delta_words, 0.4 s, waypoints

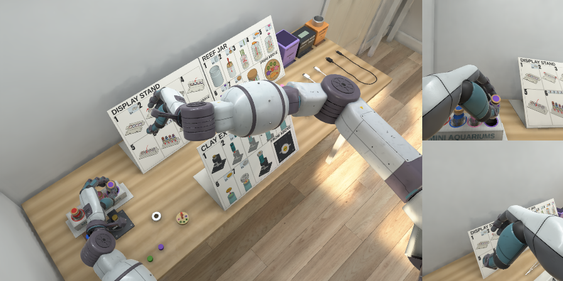R -182 796 623, -60 79 8, 3 -8 100, 68, tips 21 14 153, 30 102 154, 5 102 154. L -372 1068 520, 18 62 76, 72 44 -53, 21, tips 21 -36 153, 30 -78 154, 6 -78 154. Base. Camera 1185, 0 83 56, 100 0 0

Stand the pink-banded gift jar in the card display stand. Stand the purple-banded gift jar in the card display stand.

R right 1 up 1 near 1 tipaway 0 open 1t500500500i500500500m500500500 L right 5 down 15 near 6 tipnear 1 close 14t502484496i499511497m500506497 B501500500
